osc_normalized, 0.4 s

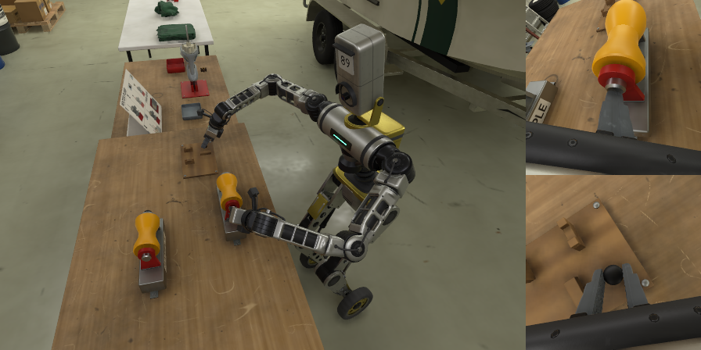R 457 -514 27, 40 -28 -87, -57 -82 0, 25. L 553 28 116, 9 -84 -54, -83 23 -50, 0. Base. Camera 845 754 961, -36 -66 -65, -88 48 1

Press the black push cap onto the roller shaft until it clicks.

[0.005, 0.007, 0.099, 0.075, -0.007, -0.014, 0.99, 0.000, 0.000, 0.000, 0.000, 0.000, 0.000, 0.99, 0.000, 0.000, 0.000]
